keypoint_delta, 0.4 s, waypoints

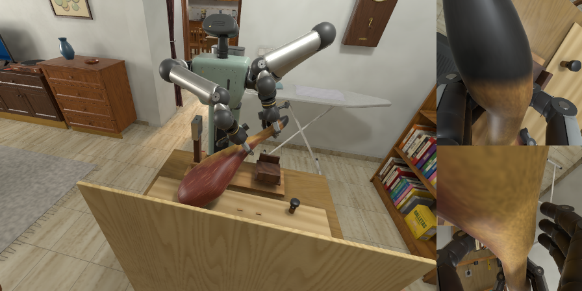R 148 532 743, 50 77 40, -39 -21 90, 76, tips 0 -48 145, 23 46 146, 0 46 147, -23 46 147. L 277 492 779, 32 95 -6, 23 -14 -96, 4, tips 0 12 142, 23 -16 146, 0 -9 143, -23 -14 144. Base. Camera 746, 2 59 81, 100 -4 0

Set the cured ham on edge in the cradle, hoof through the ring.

R504506505503501495499499503i500500500m500500500r500500500 L503494502498501507500500498t500484492i500513496m500503499r500507497 B500500500
